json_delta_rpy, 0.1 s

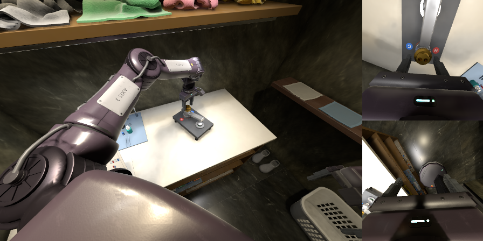R 356 -301 294, 0 0 -100, -87 -50 0, 110. L 651 276 151, 0 0 -100, -97 25 0, 59. Base. Camera 125 36 692, 56 31 -77, 48 -88 0

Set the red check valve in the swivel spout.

{"right": {"position": {"x": -0.3, "y": -0.6, "z": -0.1}}, "left": {"position": {"x": -5.9, "y": 5.3, "z": 7.2}, "rotation": {"roll": 0.0, "pitch": 0.0, "yaw": 2.0}}}
